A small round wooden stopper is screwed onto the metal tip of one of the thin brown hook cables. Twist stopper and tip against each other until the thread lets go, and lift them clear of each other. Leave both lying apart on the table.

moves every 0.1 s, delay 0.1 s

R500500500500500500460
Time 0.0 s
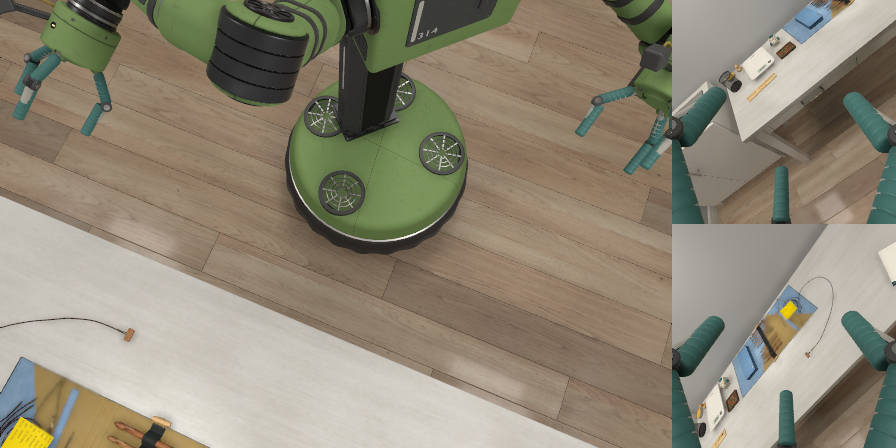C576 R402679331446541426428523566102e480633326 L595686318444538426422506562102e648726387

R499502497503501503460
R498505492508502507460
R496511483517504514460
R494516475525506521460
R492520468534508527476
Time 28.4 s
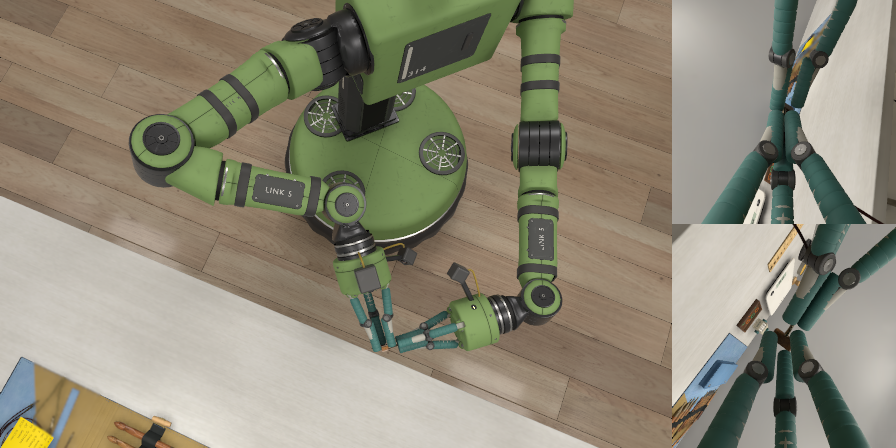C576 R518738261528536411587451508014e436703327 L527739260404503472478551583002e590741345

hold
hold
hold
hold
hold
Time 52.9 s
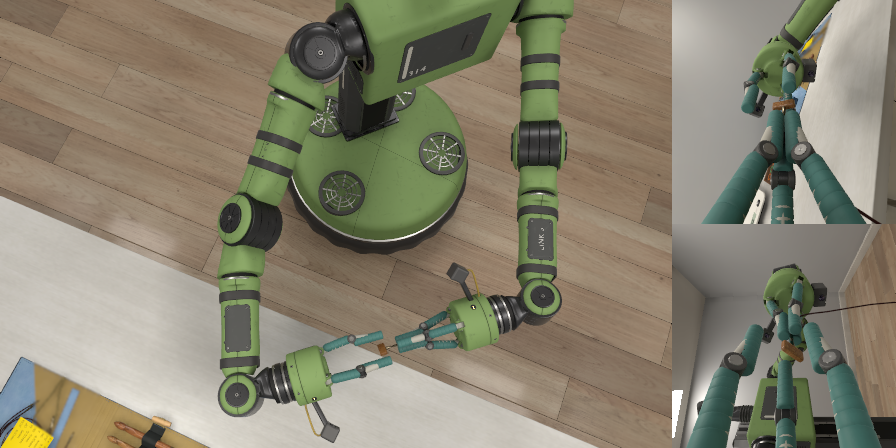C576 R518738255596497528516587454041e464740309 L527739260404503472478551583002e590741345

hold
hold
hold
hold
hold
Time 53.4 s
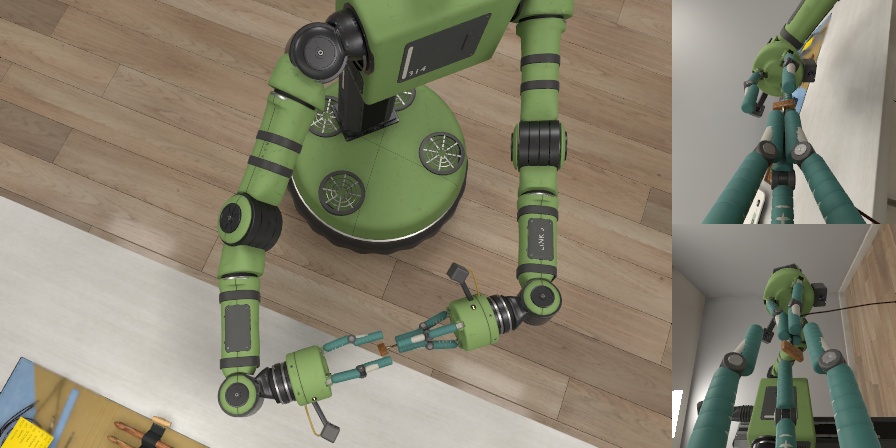C576 R518738255596497528516587454041e464740309 L527739260404503472478551583002e590741345

hold
hold
hold
hold
R499499500500500500465
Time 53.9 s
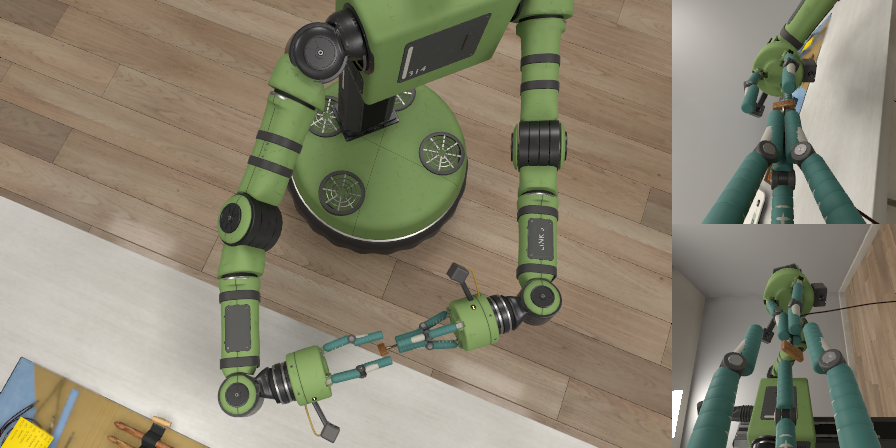C576 R518738255596497528516587454041e464740309 L527739260404503472478551583002e590741345

hold
hold
R499500500
hold
R499500500497500499500
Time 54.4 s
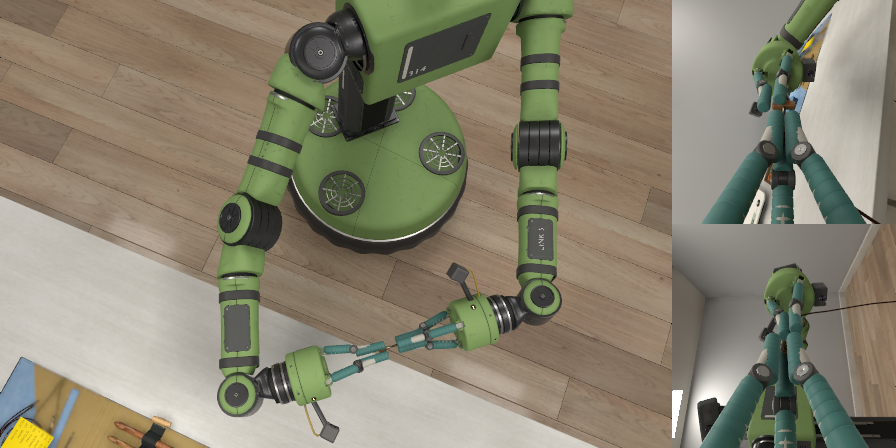C576 R517737255596497528516587454008e464740309 L527739260404503472478551583002e590741345

R499499501487500496497
R499499502473501492500
R499499504456501488500
R498500505444502484500
R498500505438502482500
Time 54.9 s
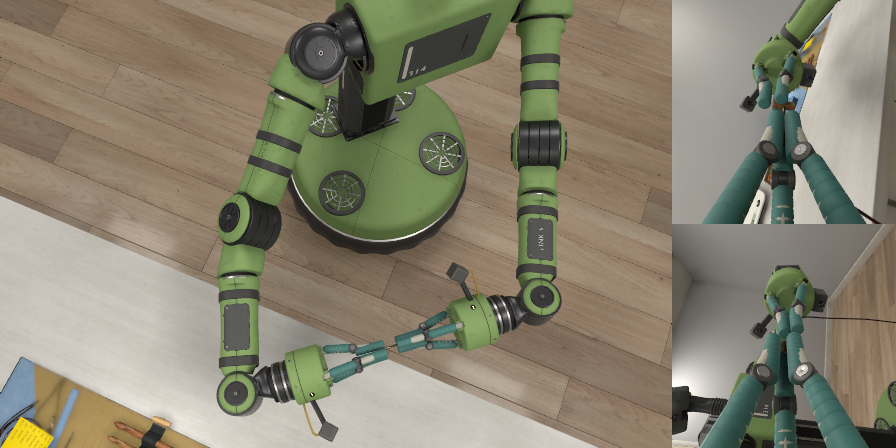C576 R517737256596497528522570432007e463741310 L527739260404503472478551583002e590741345

R498501505436502481500
R498502504435502481500e497507504
R498503504435502481500
R498504503434502481500
R499505502434502481500
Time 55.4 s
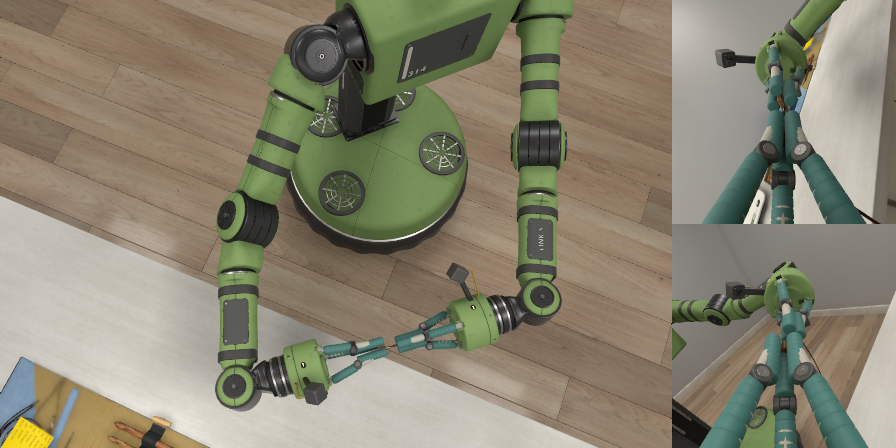C576 R517738258596497528527477406007e462744312 L527739260404503472478551583002e590741345

R499505501435502481500
R499506500435502481500
R499506499435502481500
R500505498435502481500
R500505497435503481500e505501498
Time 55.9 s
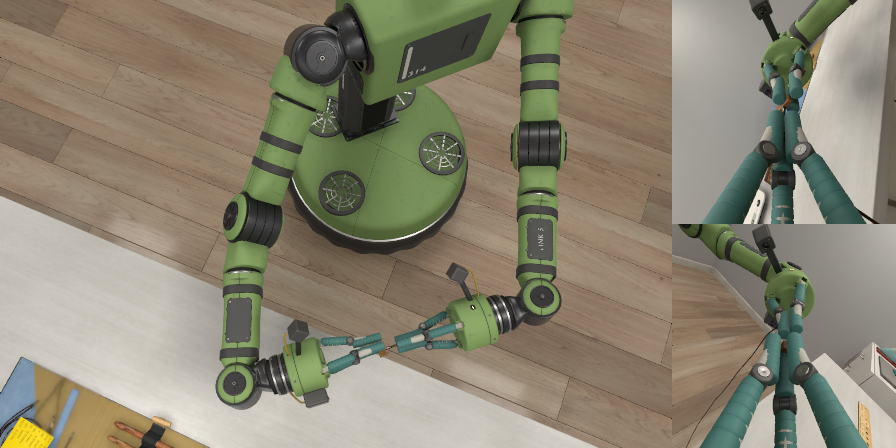C576 R516740259596497528506405470007e464748312 L527739260404503472478551583002e590741345

R500504496435503481500
R500503495434503481500
R500502494434502481500
R500501494434502481500
R500500494435502481500
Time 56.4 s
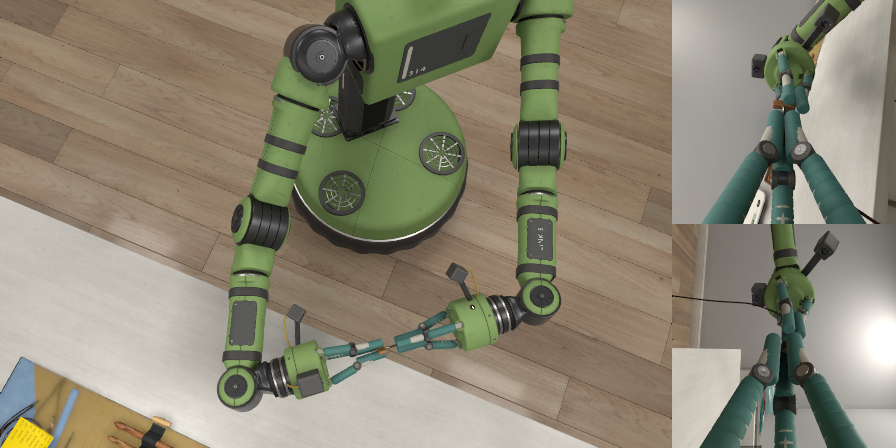C576 R517742257596497528479425563007e468748311 L527739259404503472478551583002e590741345

R500499494435502481500
R500498495435502481500
R501497496434502481500
R501496496438502482500
R501497497456502487500
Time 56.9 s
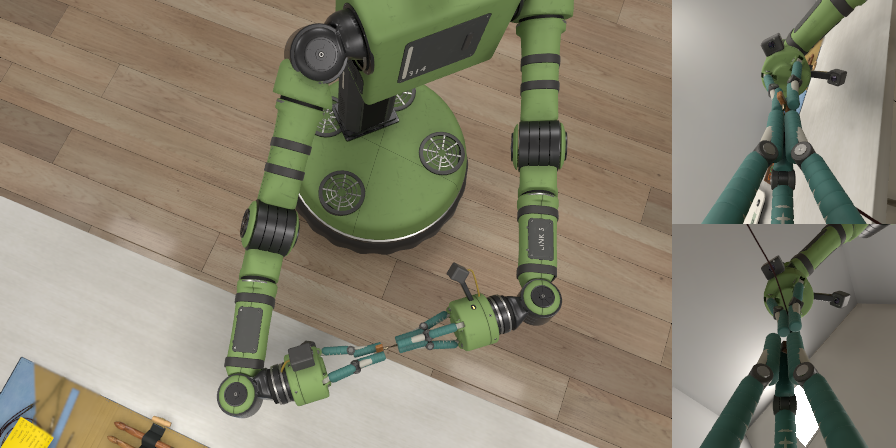C576 R517741255596497528473518595007e472744308 L527739260404503472478551583002e590741345

hold
hold
R500500500499500500500
hold
hold
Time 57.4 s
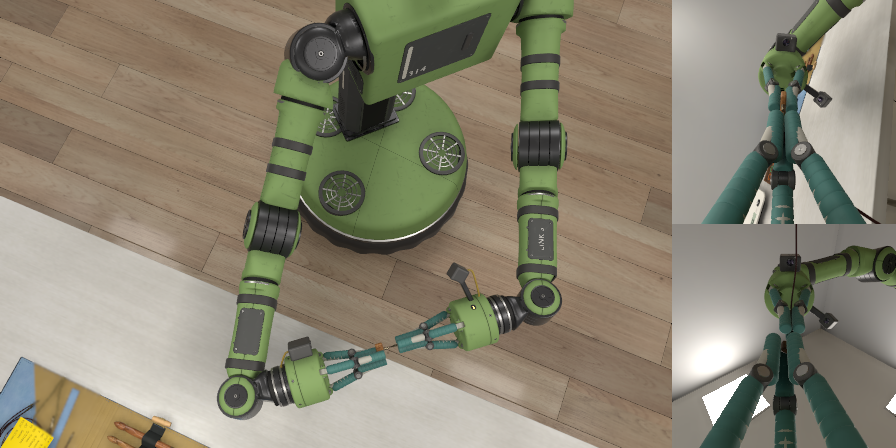C576 R517740254596497528479555581007e473743308 L527739260404503472478551583002e590741345

hold
hold
hold
hold
hold
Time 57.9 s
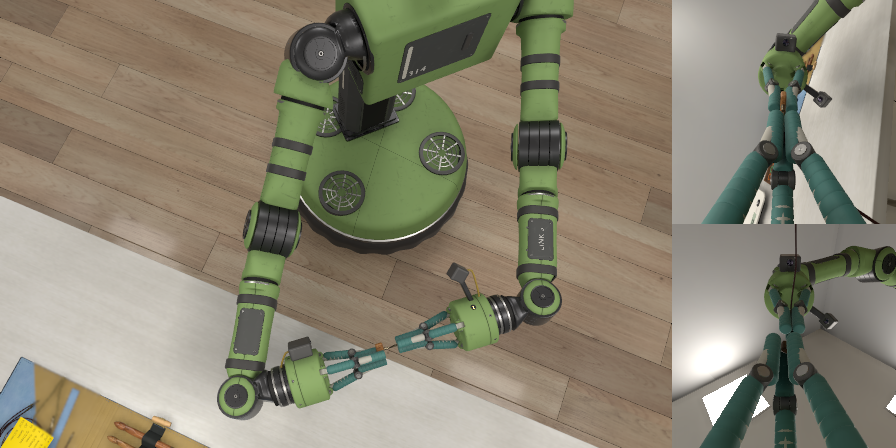C576 R517740254596497528478555581007e473743308 L527739260404503472478551583002e590741345

hold
R493500499499500501500
R485500498498501503500
R472501499495502508500
R463501500492504513500
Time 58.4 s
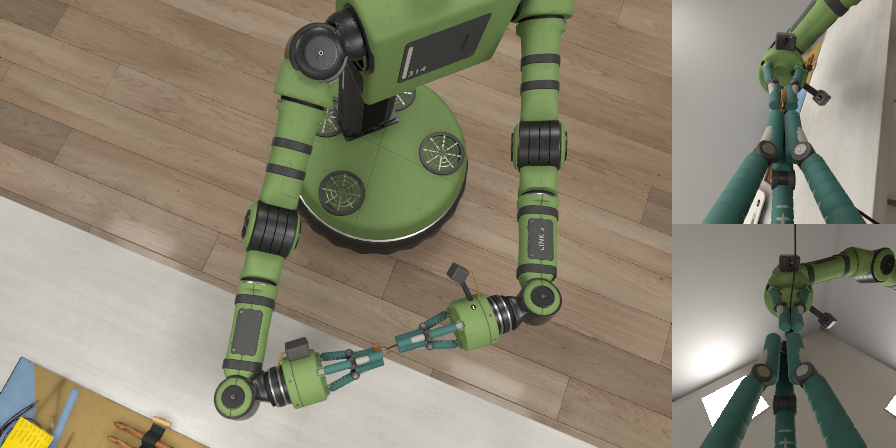C576 R515740254596498528478555580007e472741307 L527739260404503472478551583002e590741345

R451502503488506520500e461493512
R443502505485507525500e451490519
R438504506483507529500e446483523
R436505507483506530500e450480526
R436507507483506531500e453478526
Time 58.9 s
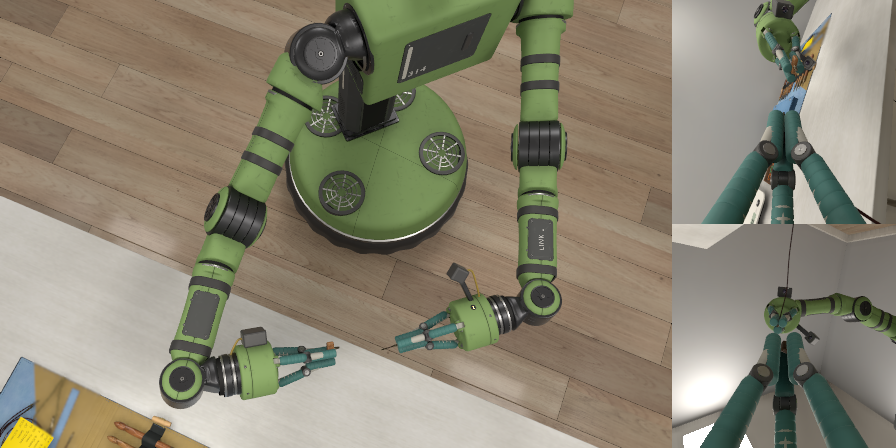C576 R494741255594531517467561572007e455737313 L527739260404503472478551583002e590741345

R435508506483505531500e459478526
R435509506484504531500e464479527
R434511506484503531500
R434512506485503532500
R434513506486503533500
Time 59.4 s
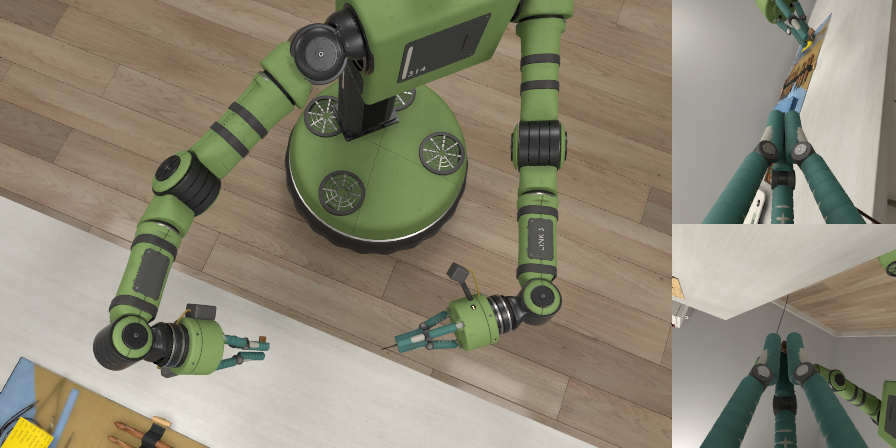C576 R465745258569572497444557560007e437728324 L527739260404503472478551583002e590741345

R434514506487502533500
R434515507487501533500
R434516506488501533500
R435516507489501533500
R437516506491501533500
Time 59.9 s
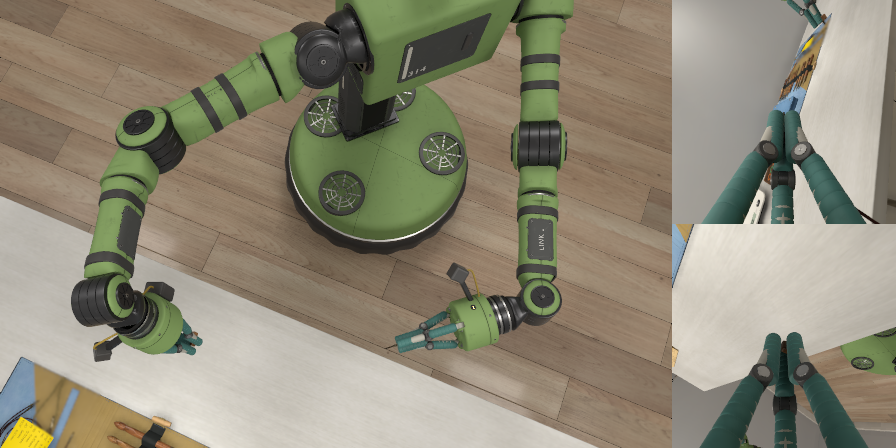C576 R436752260526594478422534552007e425717340 L527739260404503472478551583002e590741345

R439517506492501532500
R444517506493501529500
R450519505494501526500
R461522504495501520500
R473526503497500514500
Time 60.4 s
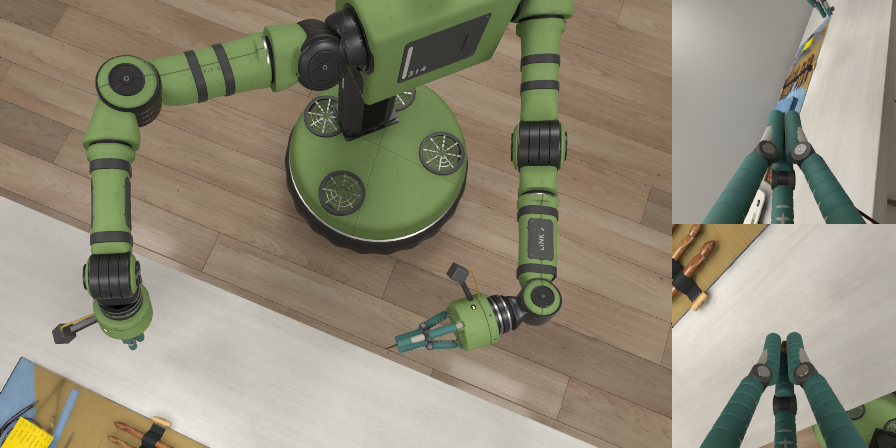C576 R410759263482592466414502551007e422702352 L527739260404503472478551583002e590741345

R485528501498500508500
R494526501
R499521500
R500515500
R500509500
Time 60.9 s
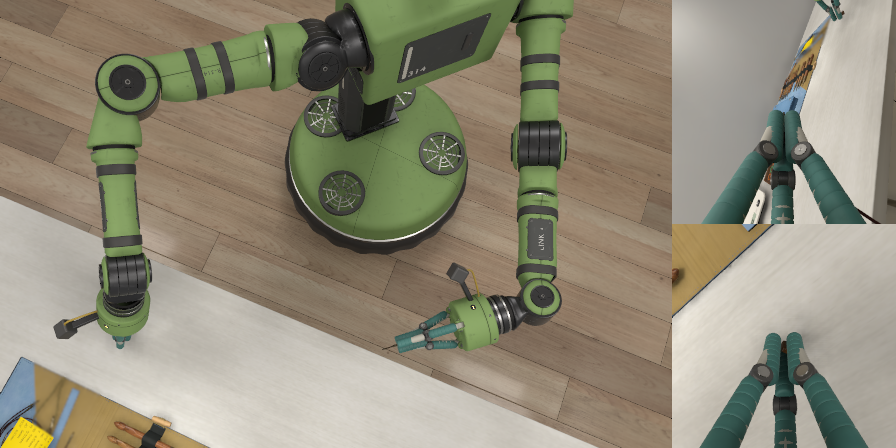C576 R403770264470588463415492551007e421702352 L527739260404503472478551583002e590741345

hold
hold
hold
R500499500500500500522
R500498500
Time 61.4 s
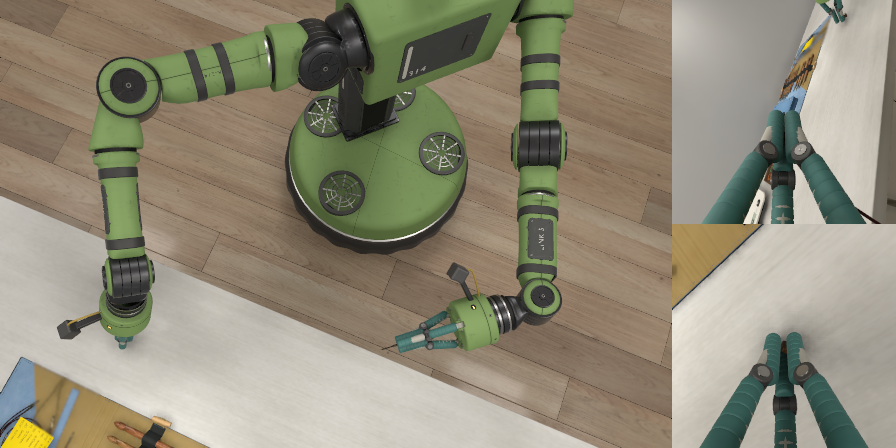C576 R403773264470588463415492551007e421703352 L527739260404503472478551583002e590741345

R501492501
R502484502
R504472504
R508463505499501499500
R522460504494504496500
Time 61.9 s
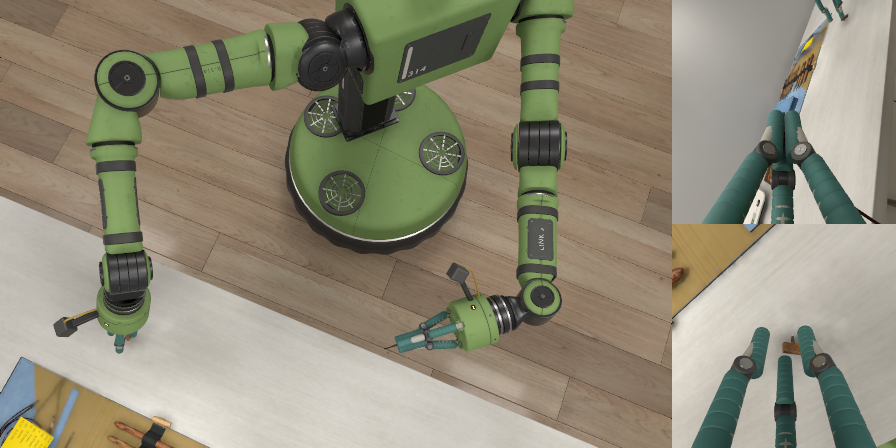C576 R404766265470588463415492552030e421701353 L527739260404503472478551583002e590741345

R540465501488507491500e499486518
R558478497482511487500e498491518
R568490494479513483500
R573498492478513480500
R575500490478513478500
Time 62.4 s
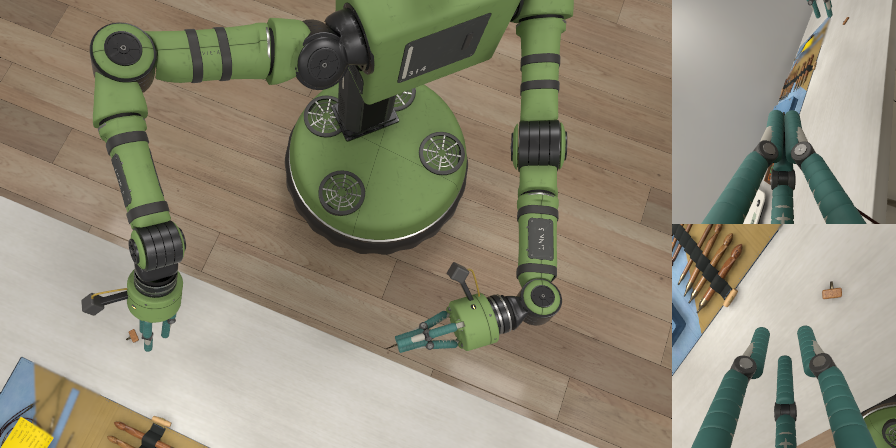C576 R425755264477582448423518562029e421695360 L527739260404503472478551583002e590741345

R576500490478512477500
R577500490479512476500
R576500491480511475500
R576501492481510473500
R576501494481509472500
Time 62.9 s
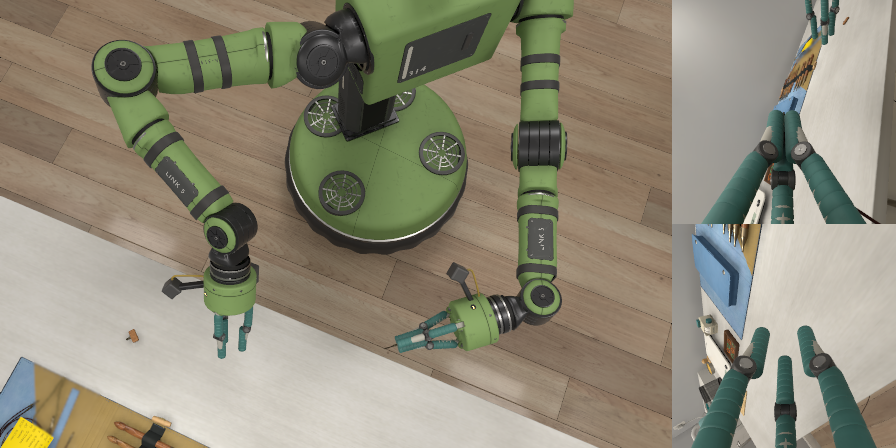C576 R458755260492567426448560561030e420702357 L527739260404503472478551583002e590741345

R576502496481508471500
R576504500482507469500
R575507503483505468500
R573509508484504467500
R572512513484503467500
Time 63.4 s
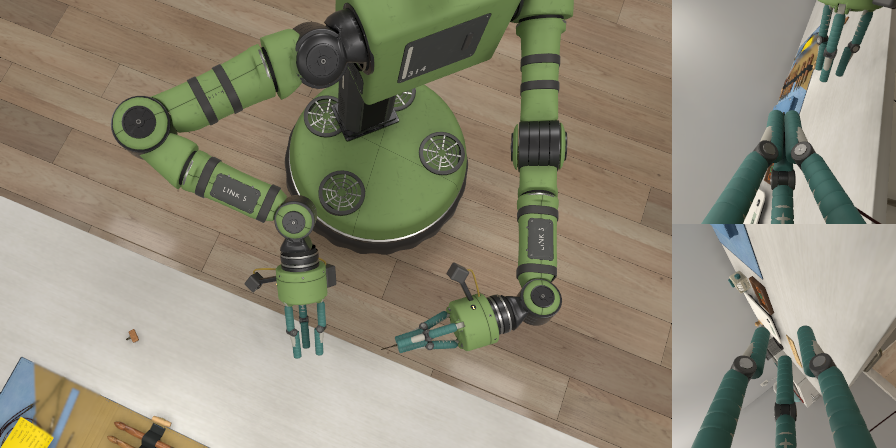C576 R491757259509545411489589544030e424718343 L527739260404503472478551583002e590741345

R570515519485501466500
R568518523486499466500e533560476
R564519526487497466500e535561485
R561520528489496468500e537561492
R556520528490495470500e537558500
